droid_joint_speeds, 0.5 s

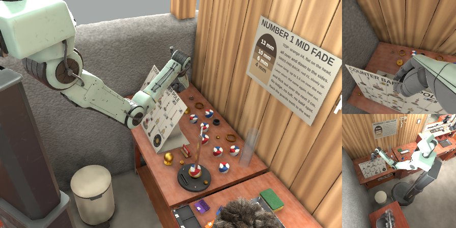R joints 8 32 82 16 -94 48, 734 23 1014, -7 65 -75, 71 -50 -50, 0, tips 20 45 149, 31 64 150, 8 63 150, -13 48 79. Torso joints 744. Base. Camera -323 -575 1836, 68 37 -64, 51 -86 5

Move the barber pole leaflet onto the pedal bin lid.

[-0.02, -0.05, 0.10, -0.02, -0.02, 0.01, 1.00, 0.001, 0.022, -0.010, -0.002, -0.011, -0.006, -0.001, -0.011, -0.007, 0.000, 0.001, -0.011, 0.000, 0.000, 0.000, 0.000]
